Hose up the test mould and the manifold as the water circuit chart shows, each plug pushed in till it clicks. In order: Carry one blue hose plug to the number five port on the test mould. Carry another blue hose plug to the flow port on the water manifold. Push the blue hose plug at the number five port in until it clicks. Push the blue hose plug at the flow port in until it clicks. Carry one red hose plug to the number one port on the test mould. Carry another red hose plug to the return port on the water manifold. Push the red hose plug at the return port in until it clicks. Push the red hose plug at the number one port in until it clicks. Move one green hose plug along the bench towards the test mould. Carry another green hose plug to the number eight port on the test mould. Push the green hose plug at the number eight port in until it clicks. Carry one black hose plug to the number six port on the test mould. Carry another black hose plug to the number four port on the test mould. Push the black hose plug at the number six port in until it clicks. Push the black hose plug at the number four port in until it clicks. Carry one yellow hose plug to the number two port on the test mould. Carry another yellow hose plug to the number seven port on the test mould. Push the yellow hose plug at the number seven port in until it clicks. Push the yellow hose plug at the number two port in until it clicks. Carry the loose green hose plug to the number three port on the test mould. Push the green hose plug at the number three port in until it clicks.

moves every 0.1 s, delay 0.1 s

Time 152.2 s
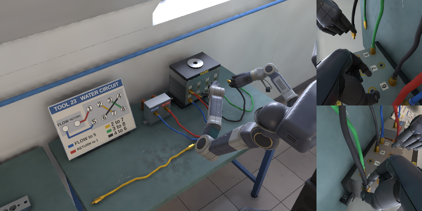C542 R611778611459558571418512443003t516534624i516561626m507545563r490543556l478542551e684769528 L569772584447558563419488443019t515477624i515429625m506457574r490459565l479461559e557754466

R476490483 L477481478
R473496481 L476494476
R477499483 L481502481
R484499487 L488505488
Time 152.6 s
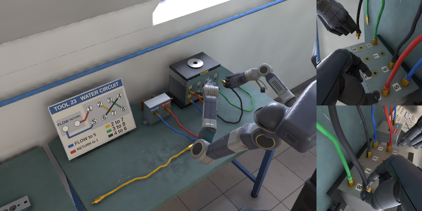C542 R601775604459558571419512443003t516534624i516561626m507545563r490543556l478542551e682769528 L560766575447558563419488443019t515477624i515429625m506457574r490459566l479461560e551753458

R493499493 L494504494
hold
hold
hold
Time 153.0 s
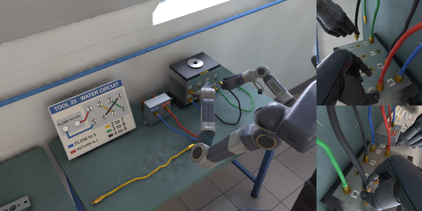C542 R598775602459558571419512443003t516534624i516561626m507545563r490543556l478542551e681769527 L557767573447558563419488443019t515477624i515429625m506457574r490459566l479461560e551754455

hold
Rt502518494i502484495
R498499502499500499500 L501499499
R493499506498501499500
R490498509498502498500
